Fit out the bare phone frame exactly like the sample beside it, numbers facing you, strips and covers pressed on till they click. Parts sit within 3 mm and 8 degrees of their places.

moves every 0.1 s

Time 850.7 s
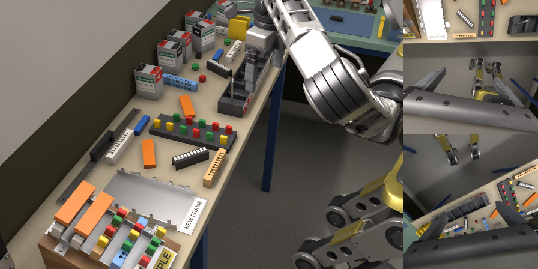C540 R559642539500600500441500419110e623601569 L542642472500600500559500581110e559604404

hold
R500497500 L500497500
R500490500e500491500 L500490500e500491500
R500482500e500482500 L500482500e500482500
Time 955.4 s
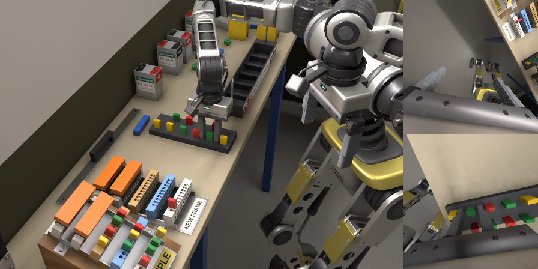C540 R513708500500600500407500538032e513641571 L558628401500600500470500595110e623590375

hold
hold
hold
R500500500500500500468
hold
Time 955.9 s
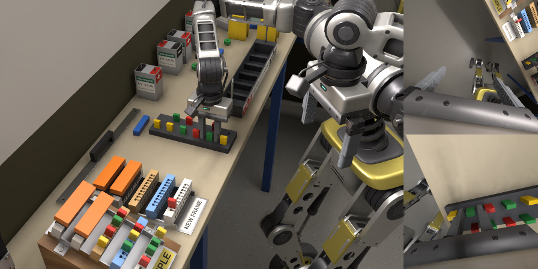C540 R513709500500600500407500537030e513641571 L558628400500600500470500595110e623590375

hold
hold
R500492500
R500478500
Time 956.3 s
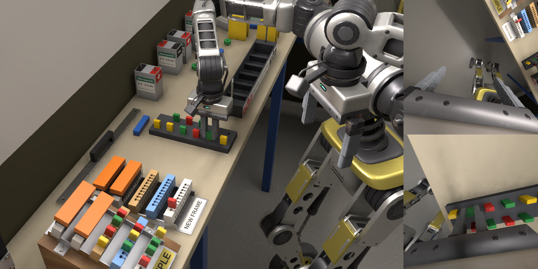C540 R513706500500600500407500537017e513641571 L558628401500600500470500595110e623590375

R496466490
R491460472e489479475
R486465456 Le500499500
R482478445
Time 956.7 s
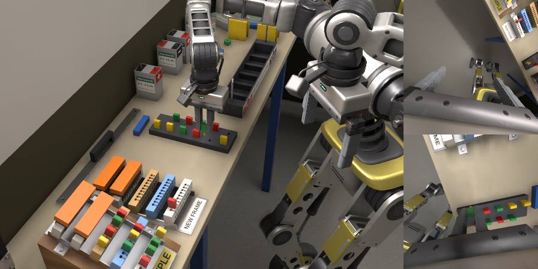C540 R508691487500600500407500537017e509633562 L558628400500600500470500595110e623590375

R481490440
R481498439
R480500438
R480501438
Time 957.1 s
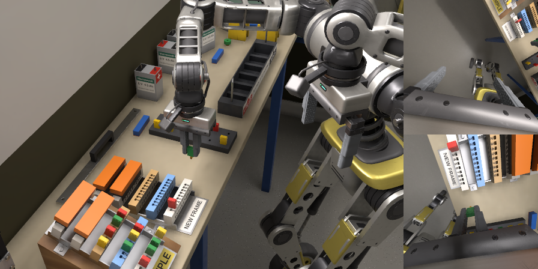C540 R500690464501600501407500537017e505632535 L558628401500600500470500595110e623590375

R480503441
R482505446
R486510459
R492517477
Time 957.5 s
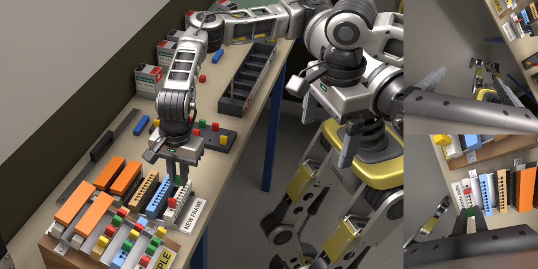C540 R493692440501600500407501537017e510634511 L558628400500600500470500595110e623590375

R495517491
R498510498
hold
hold
hold
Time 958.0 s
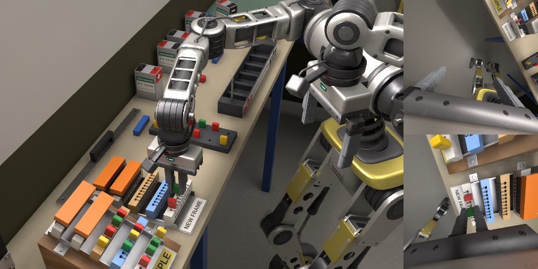C540 R492696439500600500407500537017e511636508 L558628400500600500470500595110e623590375

hold
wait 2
R499503501
R499506501501500500500
R500508501
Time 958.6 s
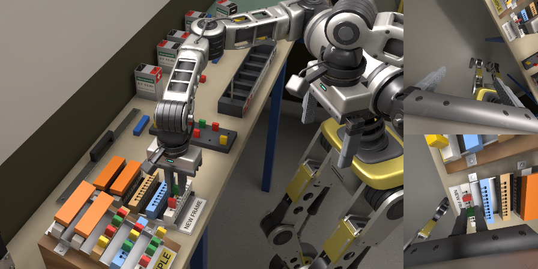C540 R492697439500600501407500537017e511637508 L558628401500600500470500595110e623590375

R501509500
R500511500
R499512500
R499514500
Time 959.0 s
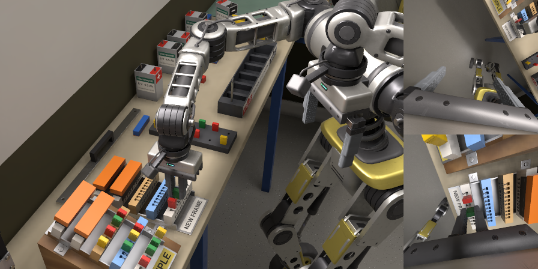C540 R492700439500600500407500537017e511639508 L558628401500600500470500595110e623590375

R500515501
R500515501
R499513501
R499508501
R500502501
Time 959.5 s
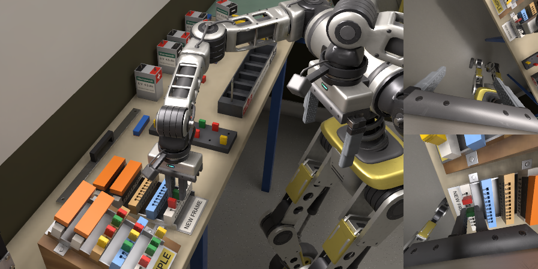C540 R492701439500600500407500537017e511639508 L558628401500600500470500595110e623590375

R500501501
hold
hold
hold
R500501501501500500515
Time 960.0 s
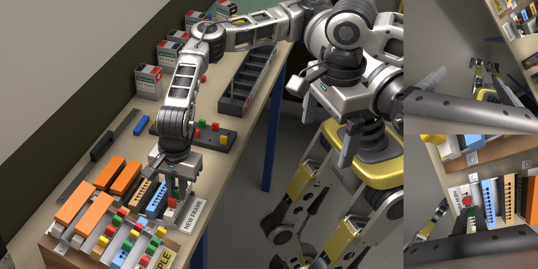C540 R492701439500600500407500537017e511639508 L558628400500600500470500595110e623590375

hold
hold
hold
R500497499
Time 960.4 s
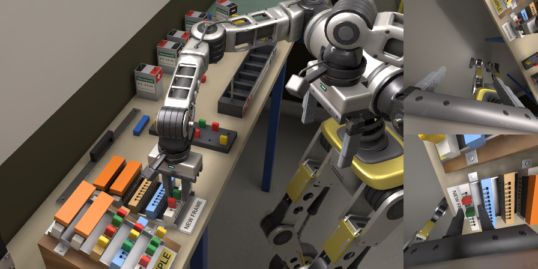C540 R492701439500600501407500537032e511639508 L558628401500600500470500595110e623590375

R500485500
R501474505
R504477526
R509486548
